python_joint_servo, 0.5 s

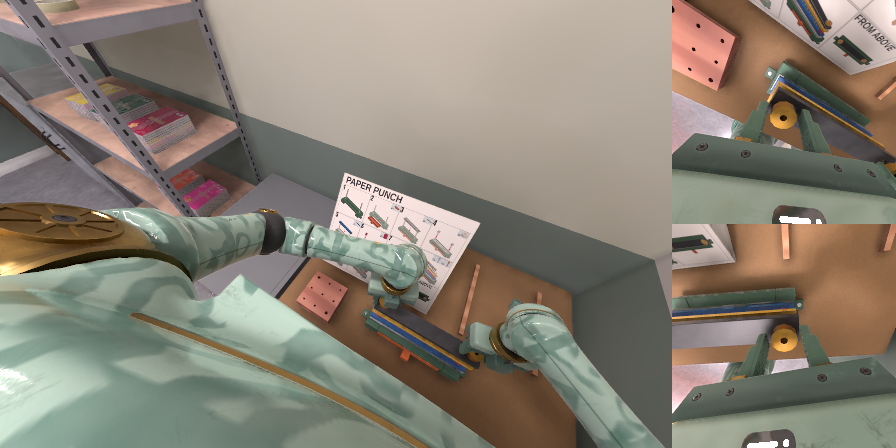R joints 21 37 -51 109 75 -112 -101, 328 -195 178, 1 0 -100, 16 -99 0, 44. L joints 43 18 -79 96 79 -107 127, 329 38 178, -1 -1 -100, 32 -95 0, 44. Torso joints 618. Base. Camera 77 40 788, 53 33 -78, 53 -85 0
right.servo_j([0.371, 0.641, -0.894, 1.896, 1.317, -1.960, -1.761])
right.gripper.move(0.044)
left.servo_j([0.743, 0.312, -1.386, 1.668, 1.378, -1.861, 2.214])
left.gripper.move(0.044)
torso.move(0.618)
base.move(0.000, 0.000, 0.000)

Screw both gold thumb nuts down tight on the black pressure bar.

right.servo_j([0.361, 0.631, -0.879, 1.891, 1.316, -1.977, -1.573])
right.gripper.move(0.026)
left.servo_j([0.759, 0.312, -1.404, 1.666, 1.387, -1.851, 2.019])
left.gripper.move(0.027)
